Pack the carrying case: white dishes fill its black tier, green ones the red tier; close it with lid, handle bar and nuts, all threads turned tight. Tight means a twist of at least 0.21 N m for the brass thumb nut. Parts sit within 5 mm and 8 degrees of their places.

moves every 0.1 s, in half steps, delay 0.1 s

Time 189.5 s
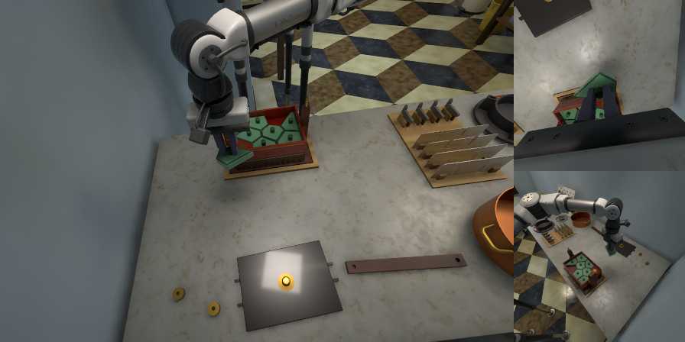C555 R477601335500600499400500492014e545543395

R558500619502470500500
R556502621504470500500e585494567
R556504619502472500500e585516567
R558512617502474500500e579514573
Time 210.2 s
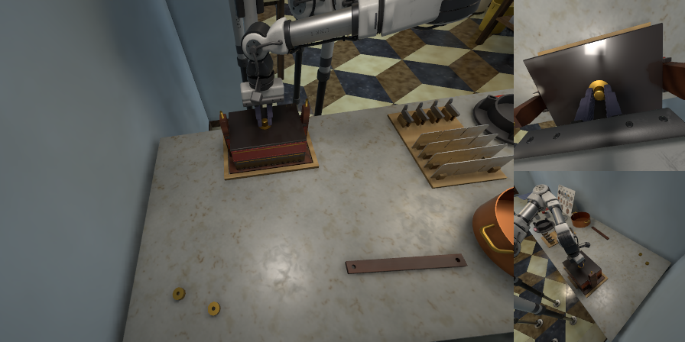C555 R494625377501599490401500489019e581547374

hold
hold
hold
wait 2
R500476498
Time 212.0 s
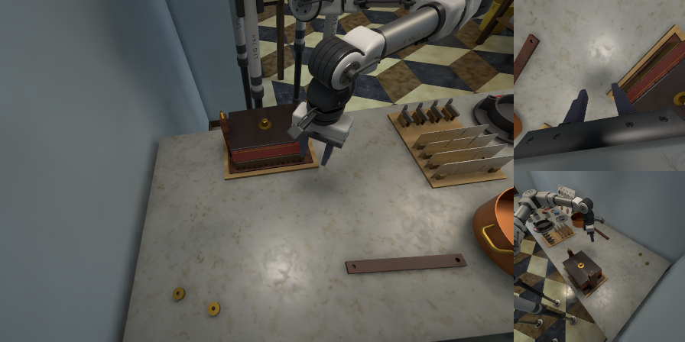C555 R524613333496600495414499551044e600554388

R571502392500562496503
R571502392498560496500
R571504392498558496500
R571518394500554496500
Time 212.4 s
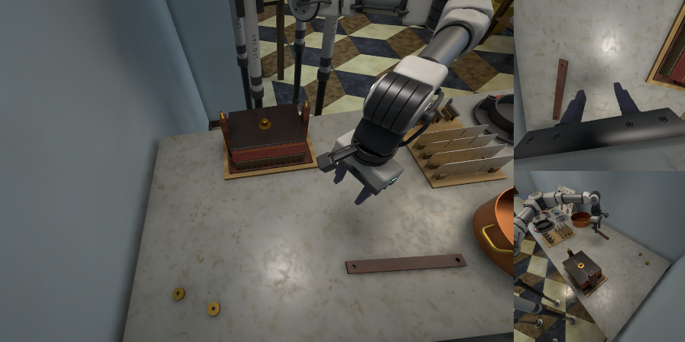C555 R542613308497600499450499587052e595557382

R567536397498550496500
R556562410498542496500
R544580429498534496500
R528586452498522496500
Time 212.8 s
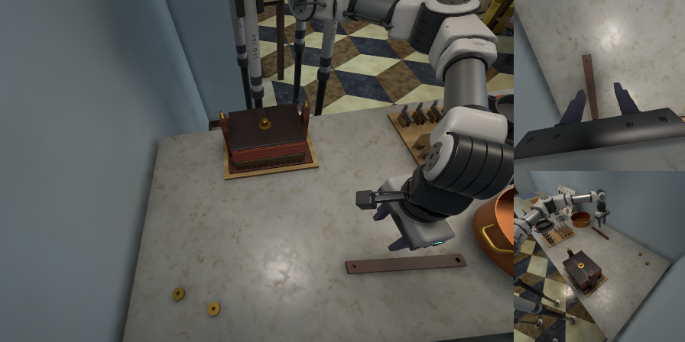C555 R556621287498600501484499599052e584563373

R514578473496510498500
R503564486
R501550494
R498528498
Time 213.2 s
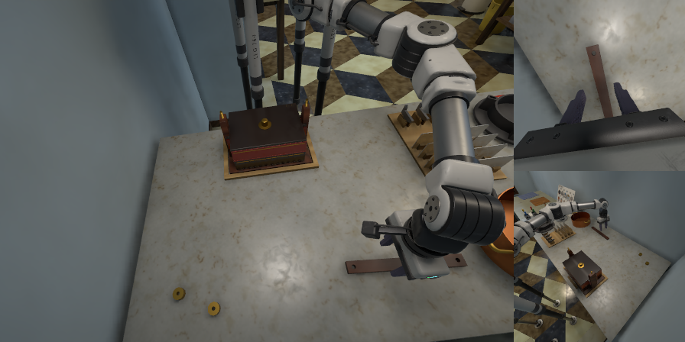C555 R561637281499600500494500600052e579571369

hold
hold
hold
hold
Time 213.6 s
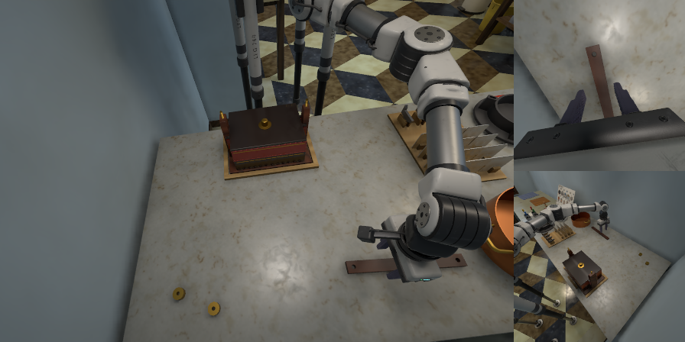C555 R560640280500600500494500600052e578573369

hold
hold
R522510502
R546522502502502500500
R558530503
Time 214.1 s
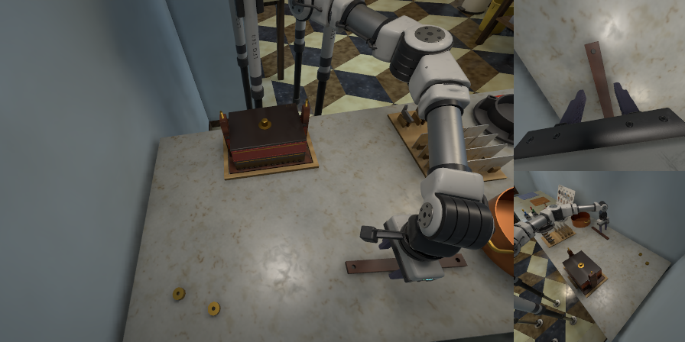C555 R563642281500600500494500600052e579573369

R554532505
R544534506
R530534503
R518532502
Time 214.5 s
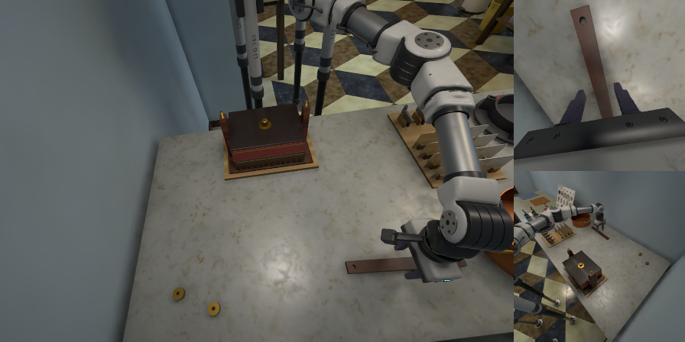C555 R574649281499600501495499600052e580577370

R510530501
R506524501
R504518500
R502510500
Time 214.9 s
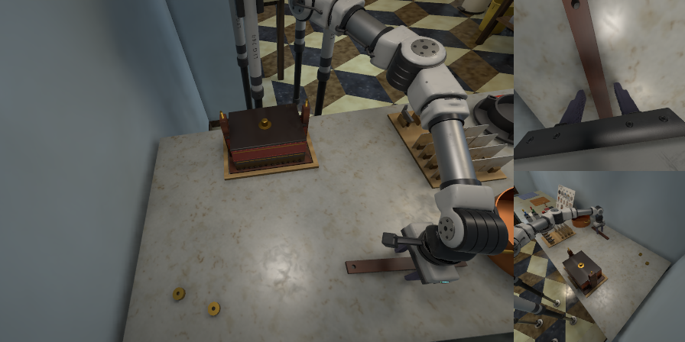C555 R576654282500600501495499600052e580580370

hold
hold
R500500500500500500460
R500500500500500500460
R500500500500500500460
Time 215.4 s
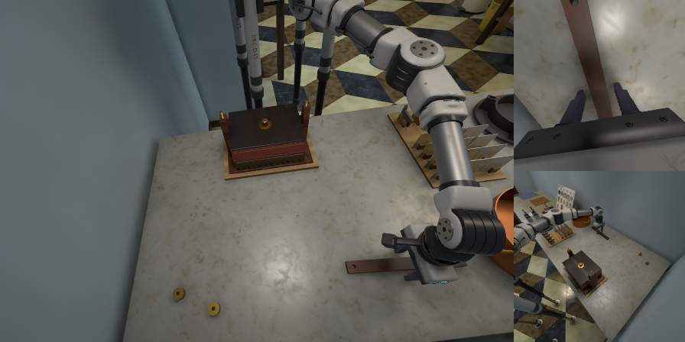C555 R576655282500600501495499600050e579581370

R500500500500500500460
R500500500500500500472
hold
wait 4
R500476500
